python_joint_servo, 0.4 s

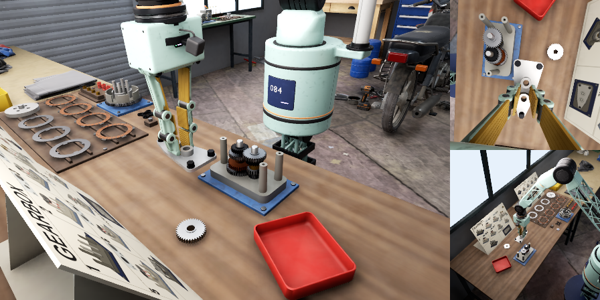R joints -12 40 108 1 33 -79, 746 162 940, -2 1 -100, 100 0 -2, 23. Torso joints 159. Base. Camera 1080 636 1245, -61 -61 -50, -69 72 -3
arm.servo_j([-0.217, 0.701, 1.886, 0.025, 0.572, -1.376])
arm.gripper.move(0.023)
torso.move(0.159)
base.move(0.000, 0.000, 0.000)

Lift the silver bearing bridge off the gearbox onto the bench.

arm.servo_j([-0.198, 0.797, 1.885, 0.004, 0.458, -1.379])
arm.gripper.move(0.000)
